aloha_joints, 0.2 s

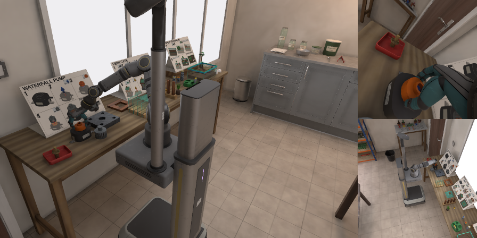R joints 45 45 65 111 -31 23 -26, 483 150 74, -1 -1 -100, 57 82 -1, 49, tips 10 8 104, 18 70 105, 4 71 105. Torso joints 514. Base. Camera -546 783 770, 46 -74 -49, -83 -55 6
[0.779, 0.784, 1.135, 1.942, -0.540, 0.400, -0.459, 0.61, 0.010, 0.008, 0.104, 0.018, 0.070, 0.105, 0.004, 0.071, 0.105, 0.514, 0.000, 0.000, 0.000]

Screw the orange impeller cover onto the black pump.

[0.439, 0.446, 0.749, 2.072, -0.469, 0.140, 0.045, 0.43, 0.014, 0.034, 0.100, 0.017, 0.056, 0.104, 0.004, 0.060, 0.104, 0.513, 0.000, 0.000, 0.000]
